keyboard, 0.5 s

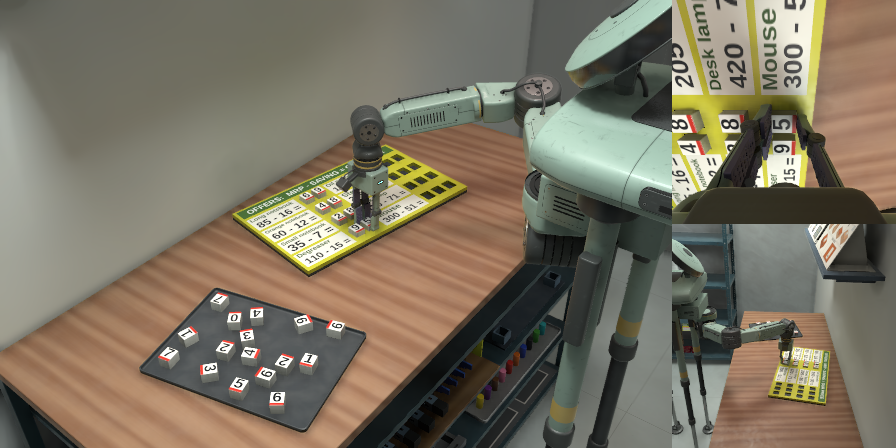R 38 986 1434, 0 100 0, 64 0 -77, 30. Base. Camera 1025, -2 57 82, 100 4 0

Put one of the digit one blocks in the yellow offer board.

> z15
